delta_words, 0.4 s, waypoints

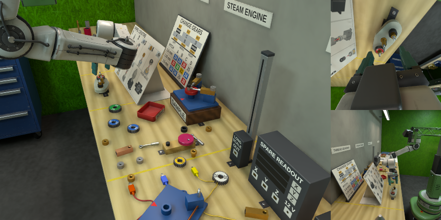R -329 566 1274, -23 96 18, -59 0 -80, 75. Base. Camera 683, 0 54 84, 100 0 0

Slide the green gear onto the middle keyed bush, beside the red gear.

R right 50 down 10 near 113 tipnear 4 ccw 25 tipright 8 B500500500
